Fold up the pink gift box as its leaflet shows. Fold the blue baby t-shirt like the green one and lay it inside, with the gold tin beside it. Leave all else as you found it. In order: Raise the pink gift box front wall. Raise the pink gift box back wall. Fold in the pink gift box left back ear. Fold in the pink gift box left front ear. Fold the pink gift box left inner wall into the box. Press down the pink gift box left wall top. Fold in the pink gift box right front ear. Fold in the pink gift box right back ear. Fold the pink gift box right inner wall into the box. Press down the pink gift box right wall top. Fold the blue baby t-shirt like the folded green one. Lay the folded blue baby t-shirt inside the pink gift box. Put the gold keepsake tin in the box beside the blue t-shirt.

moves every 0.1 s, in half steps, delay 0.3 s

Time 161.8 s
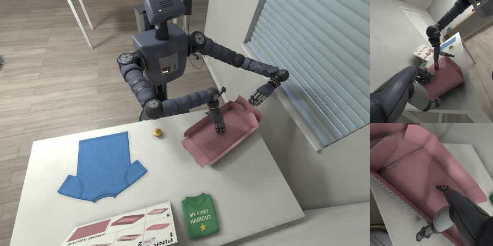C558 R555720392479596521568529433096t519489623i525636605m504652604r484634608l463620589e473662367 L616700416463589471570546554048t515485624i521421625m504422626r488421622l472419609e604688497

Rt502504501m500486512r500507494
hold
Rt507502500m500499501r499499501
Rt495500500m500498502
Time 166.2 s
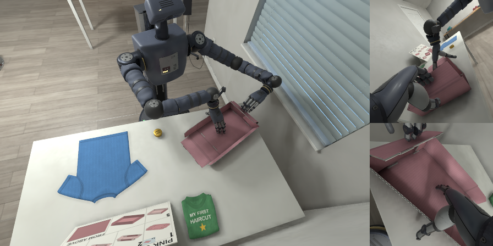C558 R555720392480596520568528433096t521491623i525634607m505651604r484635607l463620589e473661368 L605704407463589471570547554048t515485624i521422625m504422625r488421622l472419609e602692496

R499512498t505500500m499493508
R499514498t506500499m500497503 Li500500501
Rt506501499m500500499
R497516499t505501500m501505493
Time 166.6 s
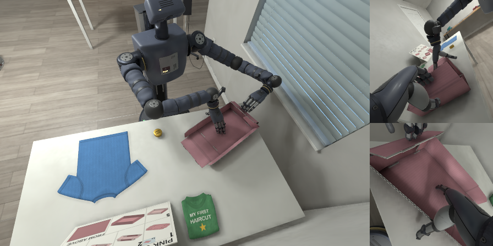C558 R555720392480596519569527433096t521491624i525634607m504652604r484635607l463620589e473662368 L605704408463589471570546554048t515485624i521422625m504422625r488421622l472419609e602692496

hold
Li500499500
Ri500500501
Ri500496504m501505493r499499501
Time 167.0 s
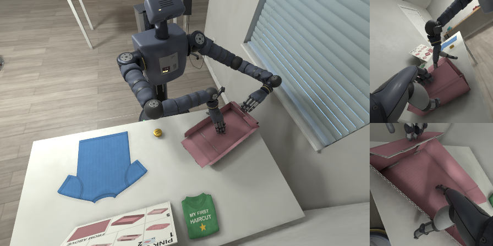C558 R555721392482597518569526432096t527491623i525634607m504651605r484635607l463620589e473662367 L605704408463589471570547554048t515485624i521422626m504422625r488421622l472419609e602692496

Rt492500501i500496504r499500501
Rt484507502i500499501r499500500
Rt476505499i500498501m500503496r500498501
Rt478506498i500501499m500501499 Li500499499
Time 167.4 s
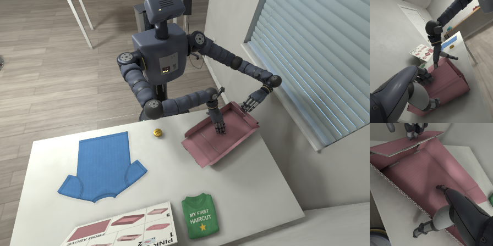C558 R555721393482597518569526432096t529492623i525635607m504654602r484636606l463620589e473662367 L605704408463589471570547554048t515485624i521422626m504422625r488421622l472419609e602692496

Rt488502498i501502497m500499501r500496502
Rt500501500i501500500m500497504r501496503
Rt500501500i502498501m500496505r501495504
Ri502497503m500494507r501495505 Li500501501
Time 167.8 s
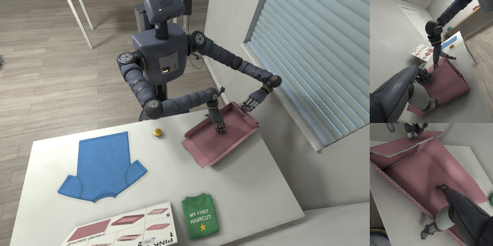C558 R555721393481597518569526432096t507496623i524635606m504657598r484636606l463620589e473662367 L605704408463588471570547554048t515485624i521422626m504422625r488421622l472419609e602692496

R499510498t499501500i501497503m499496505r501495506
hold
hold
Rt518498501i500501499m500499500r499502497
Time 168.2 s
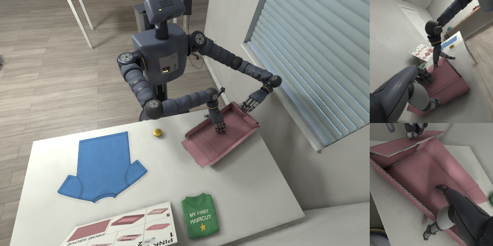C558 R555721392481597518569526432096t504496623i525634607m505655601r484635607l463620589e473662367 L605704408463589471570547554048t515485624i521421625m504422625r488421622l472419609e602692496

Rt514497502i499502499m500503496r499505494
Rt510496501i499502498m499504494r498505494
Rt509496500i499501499m499500499r498504494 L500506496
Rt511496499i500503497m499497503r499500499 L498508492i500500499
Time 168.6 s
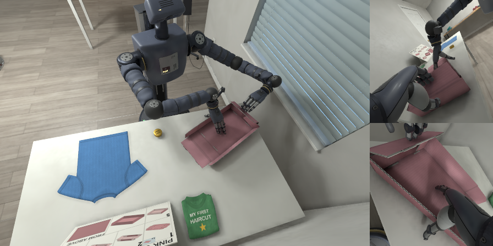C558 R556721392482597517569525432096t507496623i525633608m505654602r484634609l463620589e473662368 L605704408463588471570547554048t515485624i521422626m504422625r488421622l472419609e602692496

Rt502498500i501505495m500493508r500497503 L497512488
Rt493500500i502505495m501490511r501496505 L493514485
Rt489501500i503505494m501488512r502496505 L494514487
Ri503503496m502487513r502494507
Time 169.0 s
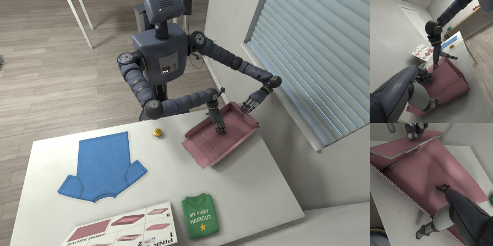C558 R555721392481597518569526432096t524491624i524636606m504656599r483639602l463620589e473663367 L604704407463588471570547554048t515485624i521421626m504422625r488421622l472419609e602693495

Ri500498503m501487513r503493507 Li500500501
Ri499497503m501487512r503491507 Lm500501500
Ri498496504m500487512r502496503
R500502500500500500500i499496503m499486512r500502498 L502502499500500500500m500502500
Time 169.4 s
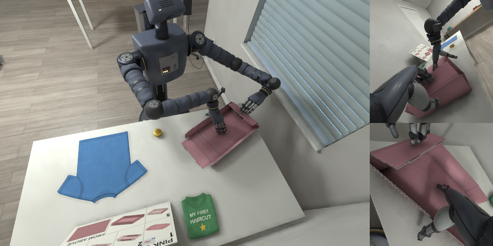C558 R556721392481597518569526432096t516491624i527640602m505653602r484636606l463620589e473662367 L603706405463588471570547554049t515485624i521422625m504421625r488421622l472419609e601693494

R500502500t499499500m498487512r499505494
Rt499498499m497489509 L500500500
Rt501500499m497495504r499500499 Li500501499
Rt496502499m497499501r500498502
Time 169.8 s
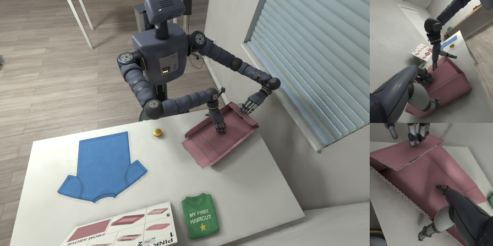C558 R556721391482597517569525432096t515491624i525636605m505650605r485634609l463620589e473662367 L603706405463588471570547554049t515485624i521421626m504421625r488421622l472419609e601693494

Rt497503500m498503497r500497503 Lm500499500
Rt502502501m500506495 L499502498
Rt501502501m503507493
Rt502501501m505507493 Li500500501
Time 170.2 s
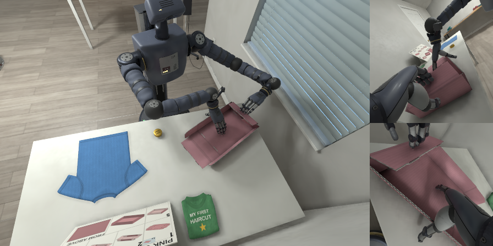C558 R556720392483597516569523432096t515489623i525634607m503646609r484637605l463620589e473662367 L603706405463588471570547554047t515485624i521422625m504423625r488421622l472419609e601693494

Rt499500500m506504494
Rt496500500m505503495
R500500500t494500499i499497503m500498502 L496504497
Rt495501499i499494505m497495506r500499501 L494508496
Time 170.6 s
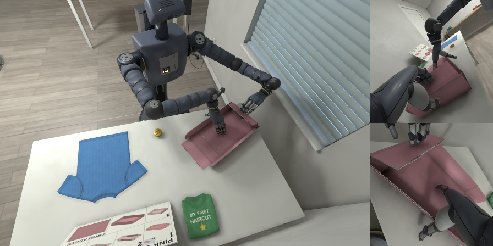C558 R556721392482597517569524432096t514492623i525634607m504654602r484635607l463620589e473662367 L603706405463588471570547554048t515485624i521422625m504422625r488421622l472419609e601693494

Rm496494507 L493510494
Rt501500500i500494505 L493512494502500499500
Rt502500501m497495505 L493514494i500501499
Ri501497503m497494506r500501500 L493514494
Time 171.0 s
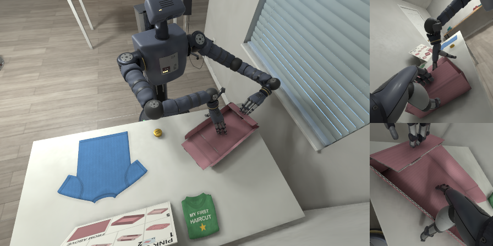C558 R556721391482597517569525432096t509492623i524633608m507654601r484635607l463620589e473662367 L603706405463588471570547554048t515485624i521421626m504421625r488421622l472419609e601694494

Rt504500501i502502499m497493507 L496514495
Rt503500500i503505495m498493506
Rt499500499i503506494m499494505
Rm501495505 Lm500500502
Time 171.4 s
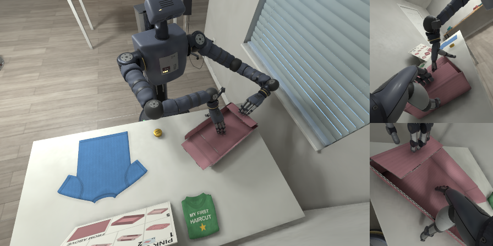C558 R556721391482597517569524432096t510492623i524630611m504650606r484635607l463620589e473662367 L602708404463588471570547554048t515485624i521422625m504422624r488421622l472419609e601695494

Rt497500500i500506495m502497504
Rt498500500i499504496m504498502 Lm499499502
Ri499502497m504499501 Li500499501
Ri499500499m505499500 L498508496
